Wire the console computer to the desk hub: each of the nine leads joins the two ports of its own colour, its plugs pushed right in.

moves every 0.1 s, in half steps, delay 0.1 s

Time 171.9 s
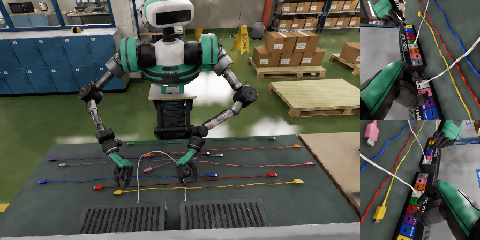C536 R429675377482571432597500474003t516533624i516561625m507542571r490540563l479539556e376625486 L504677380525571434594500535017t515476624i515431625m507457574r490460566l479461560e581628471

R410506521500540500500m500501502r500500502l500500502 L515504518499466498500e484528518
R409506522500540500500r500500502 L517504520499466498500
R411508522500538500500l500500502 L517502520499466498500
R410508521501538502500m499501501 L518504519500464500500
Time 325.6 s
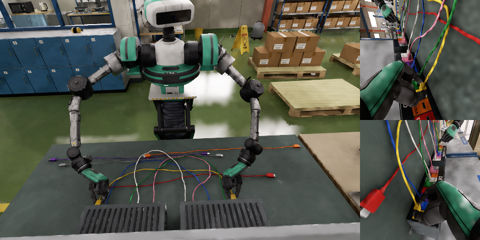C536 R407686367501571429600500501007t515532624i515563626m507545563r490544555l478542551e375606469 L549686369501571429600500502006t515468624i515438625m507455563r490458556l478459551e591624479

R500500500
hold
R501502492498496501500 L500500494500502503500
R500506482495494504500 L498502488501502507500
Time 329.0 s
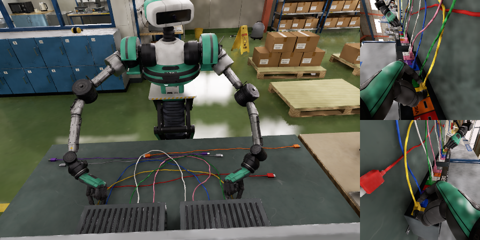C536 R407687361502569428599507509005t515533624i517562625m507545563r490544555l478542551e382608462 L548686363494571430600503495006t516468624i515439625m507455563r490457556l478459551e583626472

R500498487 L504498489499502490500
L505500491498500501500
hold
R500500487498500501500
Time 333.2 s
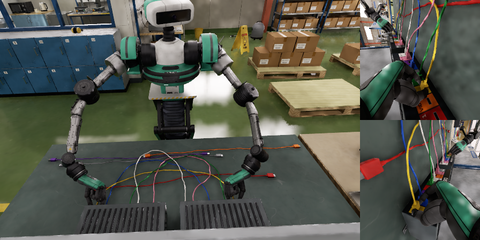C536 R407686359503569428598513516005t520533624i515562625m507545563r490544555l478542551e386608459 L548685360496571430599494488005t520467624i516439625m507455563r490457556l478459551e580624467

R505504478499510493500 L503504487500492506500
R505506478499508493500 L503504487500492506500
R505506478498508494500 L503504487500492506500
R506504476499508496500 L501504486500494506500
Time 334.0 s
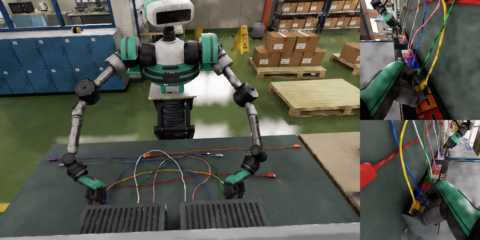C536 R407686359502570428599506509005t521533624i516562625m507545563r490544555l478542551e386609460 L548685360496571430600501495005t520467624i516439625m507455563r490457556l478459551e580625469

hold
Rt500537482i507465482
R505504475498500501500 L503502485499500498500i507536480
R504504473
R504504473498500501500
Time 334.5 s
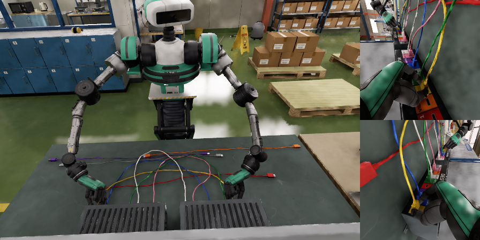C536 R408686358503570428599506510005t522533624i516561625m507545563r490544555l478542551e386609459 L548685360496571429600500495005t520467624i516439625m507455563r490457556l478459551e580625469

R505504475498500501500 L504502483500500500500
R504504473498500504500
hold
R502504475498500501500 L503502482
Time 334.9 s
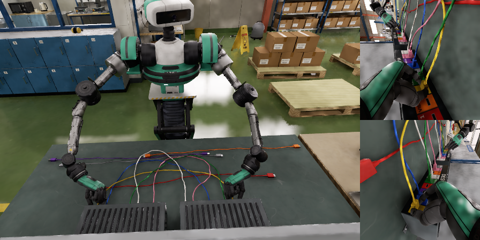C536 R408686358502570428599508511005t523533624i515561625m507545563r490544555l478542551e388609458 L548685360496571430600499494005t520467624i516439625m507455563r490457556l478459551e580625468

hold
hold
hold
R503504482497504497500 L503502487498496501500
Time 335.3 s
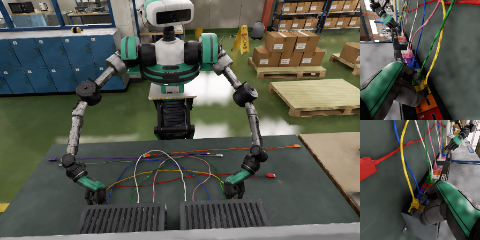C536 R408686357503570428599508512005t524533624i515561625m507545563r490544555l478542551e388609458 L548685360496571430600500494005t520467624i516439625m507455563r490457556l478459551e580625468

R503504487498508494500t497535482i507466482 L504500492498494504500t499466483i507535481
R504504492499510493500 L503500495500494506500e512498508
R502502496499508493500 L503500497500494506500
R502502499499506493500 L502500499500494506500t500467484i507535482
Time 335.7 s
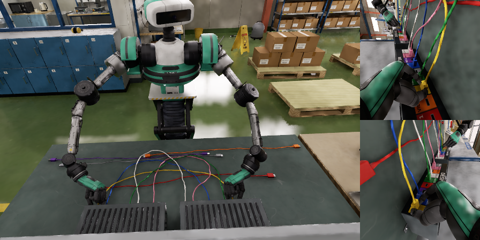C536 R408686358502569428600504507005t522533624i515562625m507545563r490544555l478542551e385609460 L548685361496571429600502497005t518467624i516438625m507455563r490457556l478459551e582625470

R503500500499506493500t499535483i507466483 L501498502500494506500
hold
hold
R501500502 L501498502
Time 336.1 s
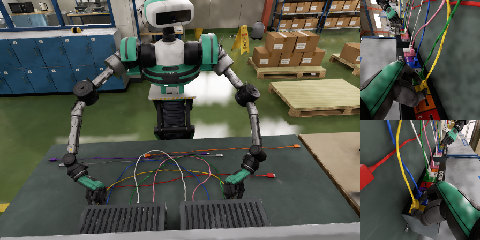C536 R408686358502569428600502505005t521533624i515562625m507545563r490544555l478542551e384610461 L548685361497571429600505500005t517467624i515438625m507455563r490457556l478459551e583626471

R501500504 L500498503
L500498506
R500500506t500528488i505472488 Lt503467485
hold
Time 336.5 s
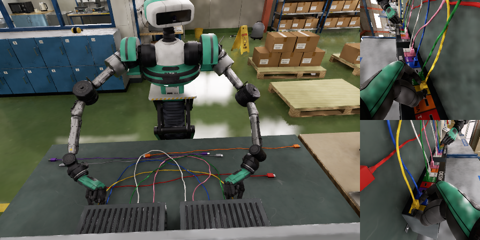C536 R408686358502569428600501504005t521533624i515562625m507545563r490544555l478542551e383609462 L548685361497571429600505500005t517467624i515438625m507455563r490457556l478459551e584626472

Rt501531486i506469485
Rt501534483i506466482
hold
Rt501532486i506468485 Lt504469486i507532484l500499500
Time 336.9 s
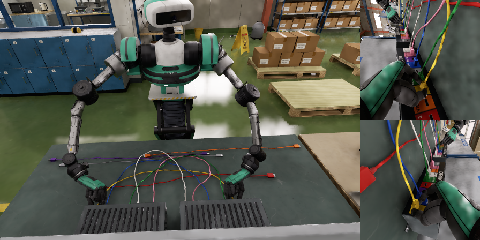C536 R407686358502569428600501504005t521533624i515562625m507545563r490544555l478542551e383609462 L548685361497571429600505500006t517467624i515438625m507455563r490457556l478459551e584626472

R501500502t501528489i505472488 L500498503t503473489i505529487
R500500500t501525490i505475490 L498498501t503476491i505526489
R500500497t501523491i504478491 Lt502479492i504524490
Rt500519493i503481493 L498500501t501480493i503522492
R500500497 Lt502481493i504520492
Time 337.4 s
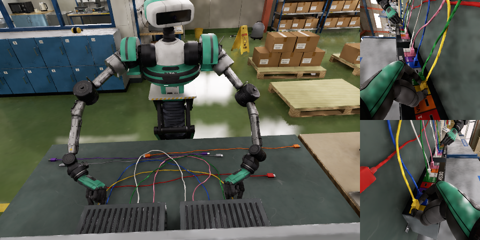C536 R407686358503569428600501505006t521533624i515562625m507545563r490544555l478542551e384610462 L548685361497571429600505500006t517468624i515438625m507455563r490457556l478458551e583626471

Rt500519493 Lt502482494i504520493
Ri503482494 Li503519493
Rt501518494 Lt501483494
Li502518493
hold
R500502497t500514496i502487496 Lt502483495i503517494
Rt500505499i501496499
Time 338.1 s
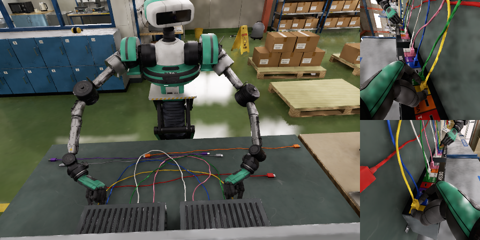C536 R408686358503569428600501505006t521532624i515562625m507545563r490544555l478542551e384610462 L548685361497571429600505500007t518469624i515438625m507455563r490457556l478458551e583626471

R499500498t500499500i500501500
R497498500i500502500
R498496501t500499500i500502500 L501500502
R499492508494502500500t500498500i500503500
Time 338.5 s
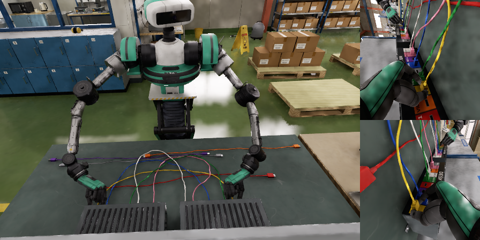C536 R407686358503569428600501505009t521530625i515563625m507545563r490544555l478542551e384610462 L548685361497571429600505500007t518469624i516438625m507455563r490457556l478458551e583626471

R500488518492502499500t499495500i500505500m500500502r500499501l500499501
R500496534486504499500t497496500m500499506r500497503
R503504541483504499500t496497500i500502500m500498507r500499505l500498505
R503516531486502499500t496499500m499499507r500497505l500499504
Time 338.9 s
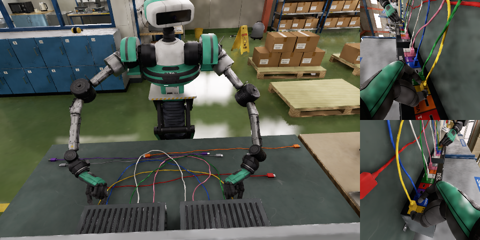C536 R407685363501563423600501502015t519526625i515568625m507544567r490541558l478541552e376610471 L548685361497571429600505500007t518468624i516438626m507455563r490457556l478458551e583626471

R502520514490502498500t497500500m499500506r500499507
R500516506m500500502l501499503 Lt503483494
Rm500500502l501499503
hold
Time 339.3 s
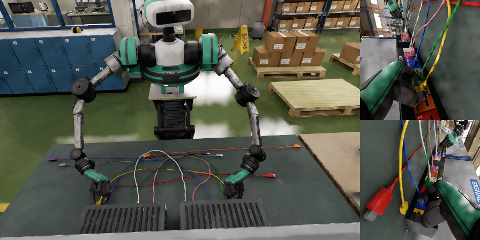C536 R408688366501559419600500501015t516526625i515569625m506543572r490540565l478539557e375613473 L548685361497571429600505500007t518468624i516438626m507455563r490457556l478458551e583626471

Rt499500500r500500501l500500502
R501500502t499497500i499502500m500501501
R498502504506496500500i499503500
R492506509511494501500t500497500
R489508512516494500500i500503500
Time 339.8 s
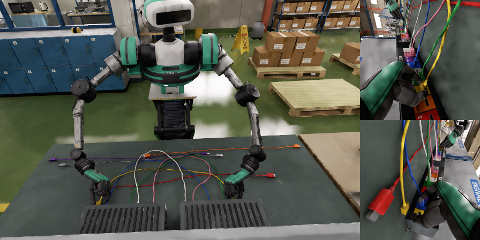C536 R407689367502561421600500503019t515523625i515570625m506544574r490540566l478539559e376612472 L548685361497571429600505500007t518468624i516438626m507455563r490457556l478458551e583626471

R487510513517494501500
R490516513514494501500
R492520509511494501500
R497522505i500499500 Lt504483494
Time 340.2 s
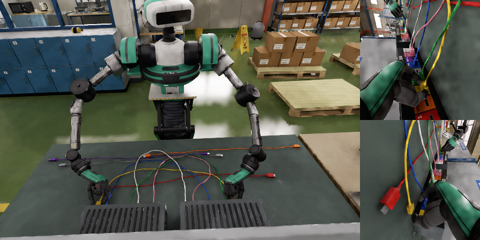C536 R405692370505569428600500507021t515523625i515573625m506544574r490540566l478539559e377611469 L548685361497571429600505500007t518468624i516438626m507455563r490457556l478458551e583626471

R498520501
R501514502
Ri500499500
hold
